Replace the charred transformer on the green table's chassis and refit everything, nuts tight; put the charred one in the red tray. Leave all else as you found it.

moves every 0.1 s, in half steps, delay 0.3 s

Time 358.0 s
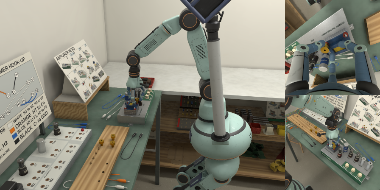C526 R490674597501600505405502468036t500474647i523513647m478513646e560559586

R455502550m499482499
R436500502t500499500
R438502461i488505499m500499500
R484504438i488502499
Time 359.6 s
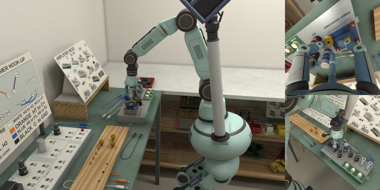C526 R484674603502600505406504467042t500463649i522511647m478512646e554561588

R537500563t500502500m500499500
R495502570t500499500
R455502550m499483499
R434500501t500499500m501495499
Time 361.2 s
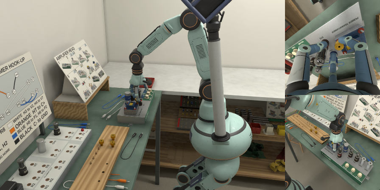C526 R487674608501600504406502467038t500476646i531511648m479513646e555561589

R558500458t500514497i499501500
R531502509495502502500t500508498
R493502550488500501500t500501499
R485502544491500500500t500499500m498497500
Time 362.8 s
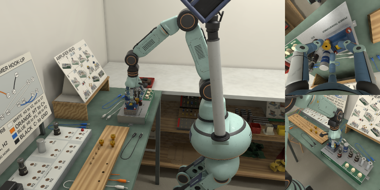C526 R487675599501600505406503467038t500470648i522512647m478512646e556560587

R495502570t500500501m498489500
R455502550m500483499
R434500501t500499500
R437502461i490503499m501499500
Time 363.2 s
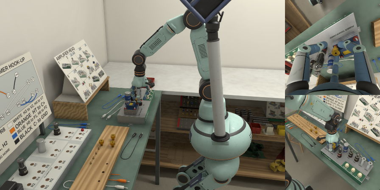C526 R493675607501600504406502467036t500476647i523512647m477517647e560559588

R483504440i488504498
R534500434i496501499
R560500464t500513497i499501500
R564502518t500508498
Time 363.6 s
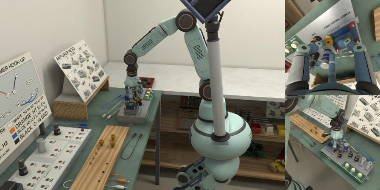C526 R483675604502600505406503467041t500466649i524511647m478512647e553562589

R532502560t500502500
R496502573t500499500m498490499
R457502547m499484499
R430500504t500499500m500494499
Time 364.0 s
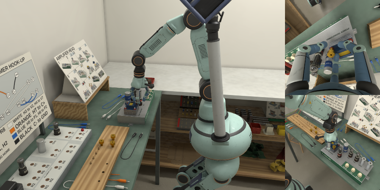C526 R493675603500600505406502467039t500477646i521513647m481529647e562559587

R443500461i489502498m499497500
R481502435i488503498
R534500439i497501499
R561500457t500514497i500501500
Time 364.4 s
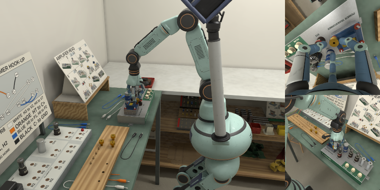C526 R484675605502600505406503467037t500472647i524512647m478512646e553562589

R533502508495502502500t500509498m500501500
R494502548488502501500t500502500
R486502542m500495500
R494500517497500501500t500498500m500496500
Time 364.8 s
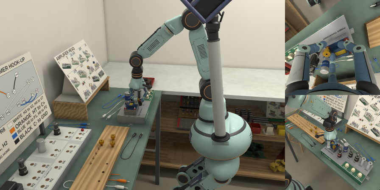C526 R491675597500600505406502467036t500475646i521512646m477516647e559559586

R500500500t500499500
hold
R499500502500496500500t500505500i497498500m504498500
R500500500500476500500
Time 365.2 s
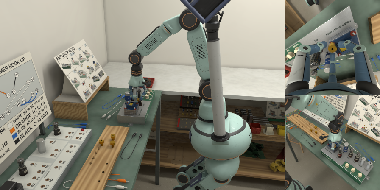C526 R489675604500600500405500467034t500475646i522512646m478512647e557560588

R501502498500454500500t500505500i496498500m504498500
R500502500500442500500t500505500i496498500m505497500
R500500500500444500500t500505500
R498500499500466500500t500499500i496498500m505497500
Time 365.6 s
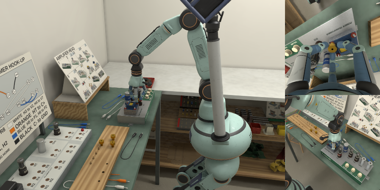C526 R489675604500600500410500456027t500479646i519511646m482511647e558560588

R498500499500494500500t500499499i496498500m501500499
R498500499500534500500i499499500
R500502500500566500500t500508497i495498497m508497496
R500502500500580500500t500513496i489495494m513493494
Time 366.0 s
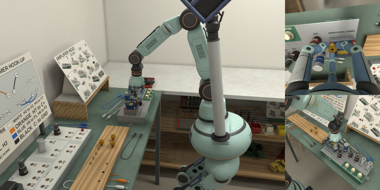C526 R489675604500600500428500430022t500480647i516509647m484508648e557560588

R499500502500584500500t500515494i483493491m517488491
R499500502500584500500t500510496i487497494m511489494
R500500500500578500500t500509496m510489494
R500500500500548500500i486498494m509488494
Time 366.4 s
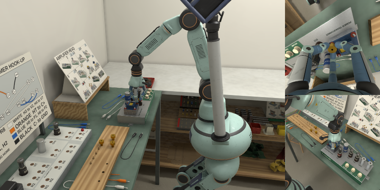C526 R489676604500600500404500471019t500483646i516506646m486510646e557560588

Ri486499494
Rt500511496i484498493m510487493
Rt500512495i482497492m512486492
Rt500509496i487496494m511490494
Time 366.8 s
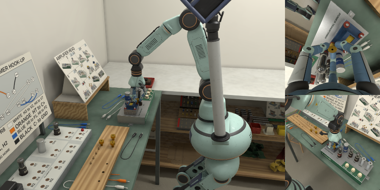C526 R489676604500600500401500516019t500483646i516506646m487510647e557560588

R500500500500502500500t500503498i495499498m504496498
R500500500500498500500t500499500i501500500m499501500
R500498500500466500500t500497500i503502500m497502500
R500498500500434500500t500495500i504503500m496502500
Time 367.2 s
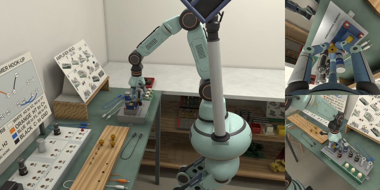C526 R489676604500600500401500516019t500482647i516507646m486510647e557560588

R500500500500420500500t500494500i504504500m494502500
R500500500500418500500t500497500i502503501m496501500
R500500500500416500500
R500500500500422500500i500501500m499499500
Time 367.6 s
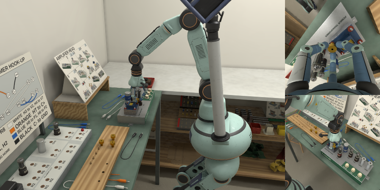C526 R489675604500600500401500483027t500478647i520509646m483512647e558560588

R500500500500452500500
R500500500500482500500
hold
hold
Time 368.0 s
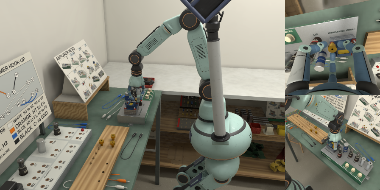C526 R489675604500600500427500432032t500476647i521511647m480512647e558560588

Rt500505500i496498500m505497500
hold
R500502500t500505500i496498500m505497500
Rt500505500i496498500m505497500
Rt500501500i496498500m505497500
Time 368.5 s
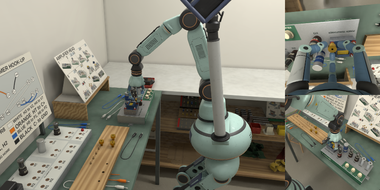C526 R489675604500600500429500429030t500477647i520511646m480511647e558560588

Rt500503499i497499499m504498498
Rt500508496i491495495m510494494
Rt500513494i486492492m515491491
Rt500514493i484491491m517490490
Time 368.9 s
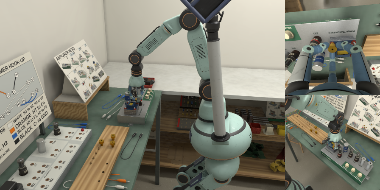C526 R489675604500600500429500429021t500481647i516509647m485509648e557560588

R500500500500502500500
Rm517490490
R498500499500502500500
R498500499500508500500
R500500500500536500500
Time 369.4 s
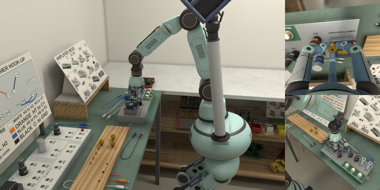C526 R489676604500600500429500430018t500483646i515508646m485508647e557560588

R500500500500564500500
R500500500500578500500
R500500500500582500500t500509496i487498495m509489494
R501498498498582499500t500510495i485499493m508486493
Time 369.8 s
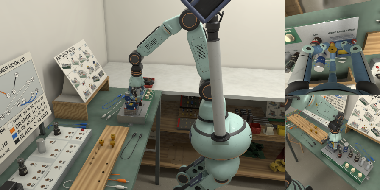C526 R489676604500600500417500444018t500483646i516507646m487510647e557560588

R501498498498578499500t500511495i483499493m509485493
R501500498500548500500t500513494i483497492m510483491
Ri483497492m509481491
Rm508480491
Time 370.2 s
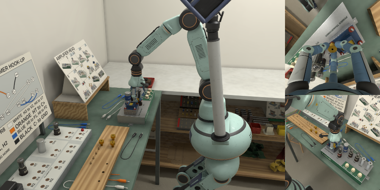C526 R489676604500600500400500495018t500482646i516506646m489512646e557560588

Rm508479491
Rt500510495i488497494m509486493
Rt500504498i495500498m502495498
Rt500499500i501501500m499501500
Rt500497500i503502500m497501500
Rt500495500i504503500m496501500
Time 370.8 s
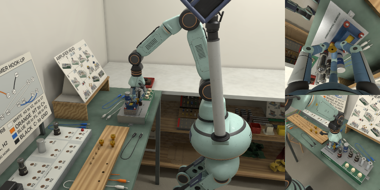C526 R489676604500600500401500515019t500482646i516506646m490513646e557560588

Rt500487500i511508501m485504500
Rt500490500i509507501m483503500
Ri506506501m489501500
hold
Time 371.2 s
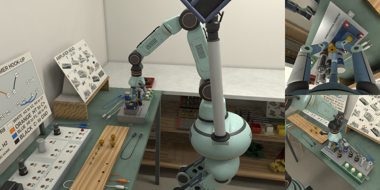C526 R489676604500600500401500516025t500478647i519508646m487515646e557560588

Rm500499500
hold
Rm500499500
R500496500
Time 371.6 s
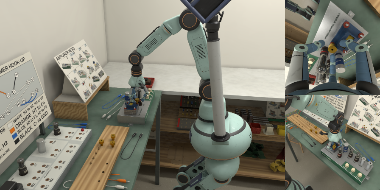C526 R489676604500600500401500516047t500468647i527515647m473517647e557560588

R498482499
R495470491500496500500
R483474460500482500500
R469486427500466500500
R460496409500458500500
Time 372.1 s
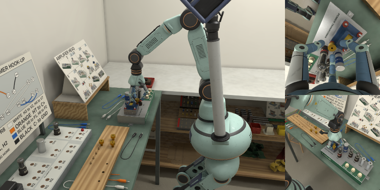C526 R489673603500600500401500515047t500468647i527515647m472516647e558560588

R458498404500454500500
R457500402498452499500
R456500399497452501500
R458500402497454501500
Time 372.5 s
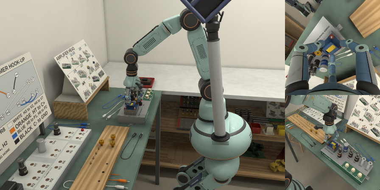C526 R482670587500600501401500490047t500468647i527515647m472516647e557560586

R458500402498454499500
R457502400500454500500
R456504399499452502500
R458510404497454501500
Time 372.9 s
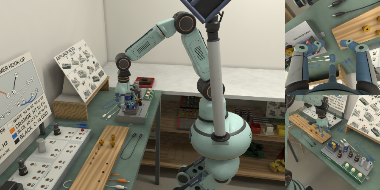C526 R472670563501600501413501451047t500468647i527515647m472516647e546565579

R460524409497456501500
R470552430497466501500
R482574457499480502500
R491568481499490502500
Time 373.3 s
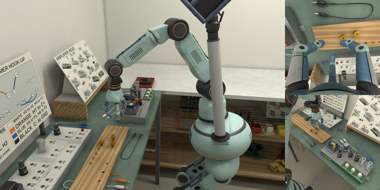C526 R463672544500600500432501427047t500468647i527515647m472516647e538569572

R498548495
R502524501
hold
R499500502
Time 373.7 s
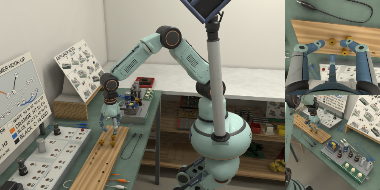C526 R460685536500600500443500418047t500468647i527515647m472516647e529577566

hold
R500502500
hold
R500506500t500505500i495497500m504498500
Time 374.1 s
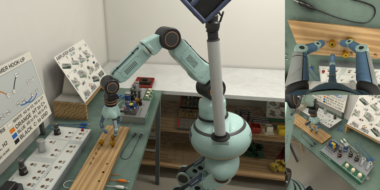C526 R460687536500600500443500418047t500468647i527515647m472516647e528578565

R500518500
R500526500t500505500i495497500m504498500
R500524500t500505500i495497500m504498500
R500516500t500505500i495497500m504498500
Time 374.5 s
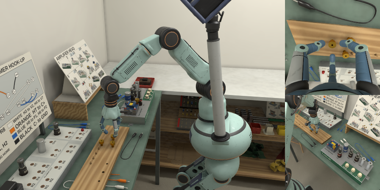C526 R460688536500600500442500418042t500471647i525514647m474515647e528578565

R500512500t500505500i495497500m504497500
Rt500505500i495497500m504497500
Rt500505500i495497500m504497500
Rt500505500i495497500m504498500
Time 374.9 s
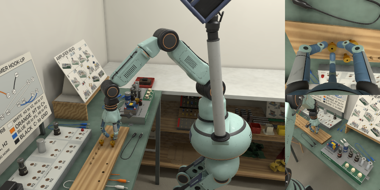C526 R460693536500600500442500418029t500478647i518510647m479512647e526580564

Rt500499500i499500499m505498500
Rt500502499i497498498m501500499
Rt500507497i491495495m507496496
R500492500t500512495i486492493m511494494
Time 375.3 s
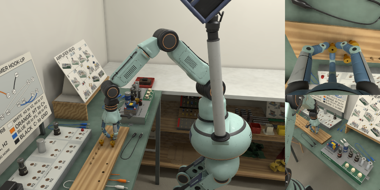C526 R460693536500600500442500418021t500481647i515509648m483510647e525580565

R500474500
R501448503m511494495
R502420505t500509496
R507412523501496498500
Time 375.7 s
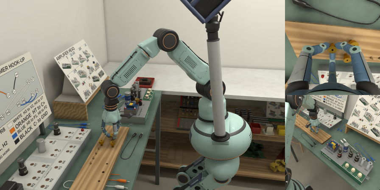C526 R460692536500600500442500418019t500483646i514509647m484509646e526580565

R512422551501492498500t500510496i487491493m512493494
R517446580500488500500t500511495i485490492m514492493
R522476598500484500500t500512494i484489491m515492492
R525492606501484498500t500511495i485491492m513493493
